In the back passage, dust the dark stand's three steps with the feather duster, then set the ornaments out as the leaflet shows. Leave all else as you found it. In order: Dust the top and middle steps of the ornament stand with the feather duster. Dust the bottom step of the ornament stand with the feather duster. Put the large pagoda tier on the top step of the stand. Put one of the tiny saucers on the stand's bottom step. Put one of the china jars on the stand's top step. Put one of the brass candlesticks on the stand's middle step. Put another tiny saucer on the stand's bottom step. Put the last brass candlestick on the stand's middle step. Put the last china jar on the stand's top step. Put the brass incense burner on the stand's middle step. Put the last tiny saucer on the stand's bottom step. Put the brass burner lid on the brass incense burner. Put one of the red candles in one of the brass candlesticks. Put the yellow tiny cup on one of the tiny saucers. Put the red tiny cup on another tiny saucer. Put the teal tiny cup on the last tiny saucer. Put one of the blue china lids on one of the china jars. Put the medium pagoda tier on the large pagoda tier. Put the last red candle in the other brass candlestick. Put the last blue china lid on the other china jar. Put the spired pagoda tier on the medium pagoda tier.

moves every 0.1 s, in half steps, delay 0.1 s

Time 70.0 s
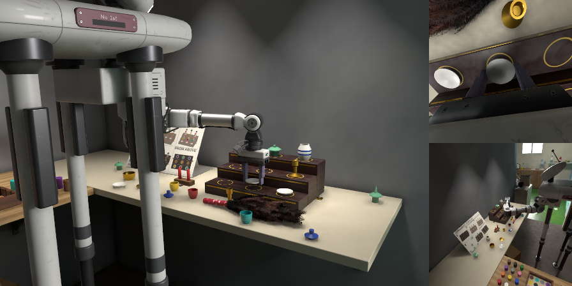C511 R534606578500600500419500559057e445544595

R500518500500498500514
R500510500
hold
hold
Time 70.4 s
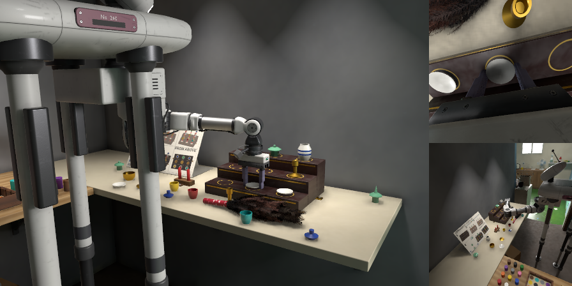C511 R534608578500600500419500558057e445545595

hold
hold
hold
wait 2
R496478499e494496500
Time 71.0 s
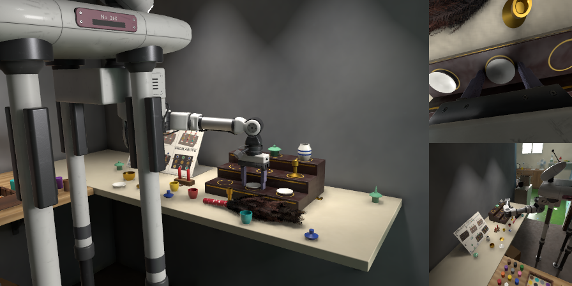C511 R534608578500600500419500558071e445545595

R491456496500500500470
R467450484
R439458471
R418476463
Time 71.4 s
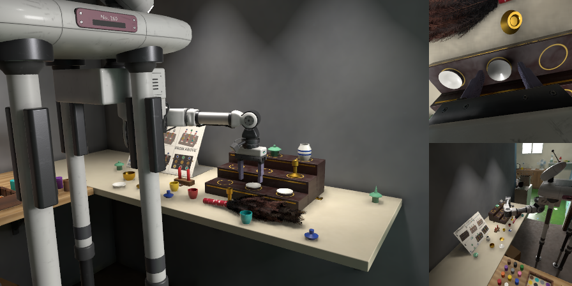C511 R527599574500600500419500558060e439541595

R414492458
R427502463
R445504474
R468502486
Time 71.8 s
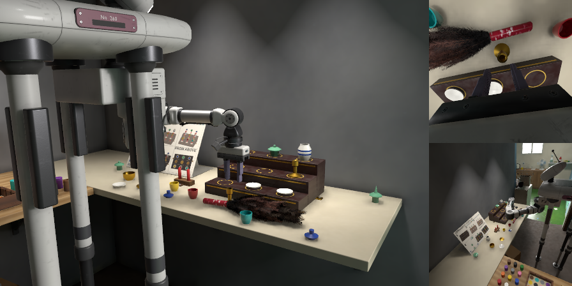C511 R512598567500600500419500558041e425540592

hold
hold
hold
R500516500
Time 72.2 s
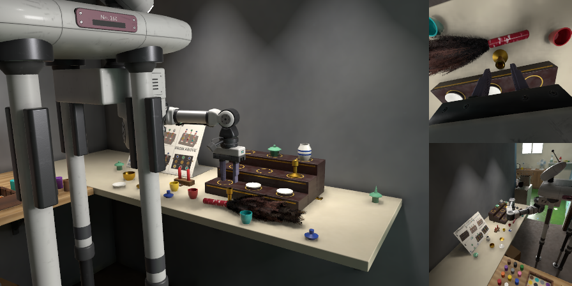C511 R511599566500600500419500558041e424540592

R500532500e500522500
R502544500e500530500
R502544500
R500536500
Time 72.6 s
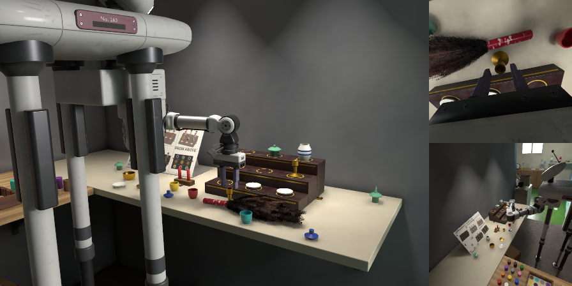C511 R511606567500600500419500558041e424545592

R498528500500502500460
R500516500
hold
hold
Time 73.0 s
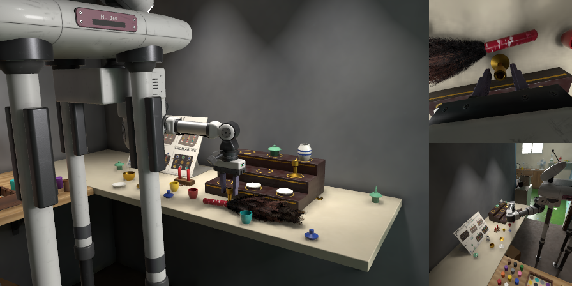C511 R511610566500600500419500559041e424547592

hold
hold
hold
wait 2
R500476502
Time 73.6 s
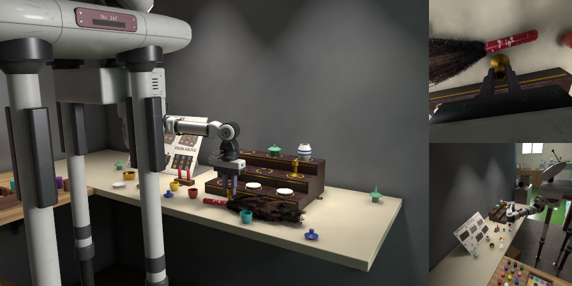C511 R511610566500600500419500559023e424547592

R501448504
R501422513
R504406524
R510406544500498500500e498458500
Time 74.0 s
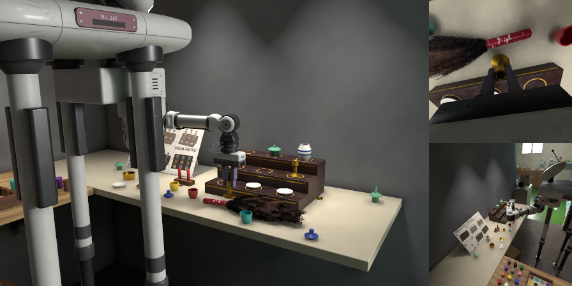C511 R511598568500600500419500559023e423539592

R514416561e504466499
R518436579
R521452592
R522470600
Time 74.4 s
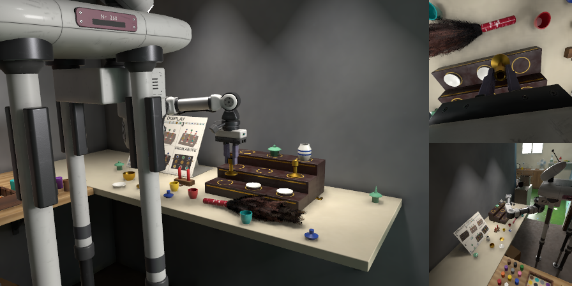C511 R514582582500600499419500558023e425533592

R522482604
R522494604
R520500602
R518502585
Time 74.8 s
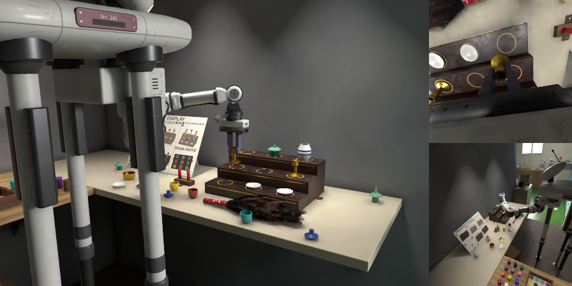C511 R518579604500600499419501558023e430532593

R514502561
R506500532
R501500511
hold
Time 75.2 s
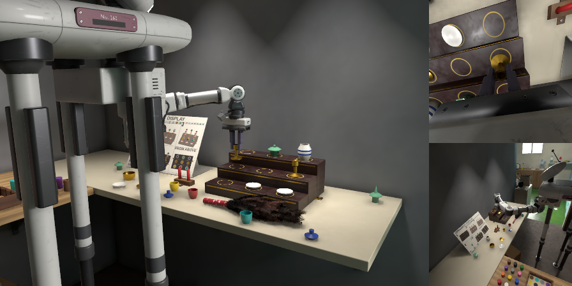C511 R521579615500600499419501558023e433532594

hold
hold
R502522500
R502542499
